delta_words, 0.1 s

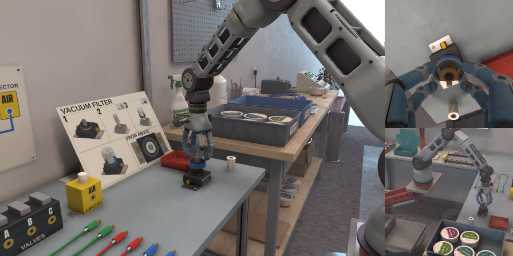R 14 350 914, -1 100 1, -57 -1 82, 39, tips 20 -27 145, 18 28 146, -18 28 146, -18 -28 146. Camera 451, 0 27 96, 100 1 0

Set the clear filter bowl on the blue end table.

R up 45 near 2 cw 8 close 15t499528489i500459481m500460480r500541480
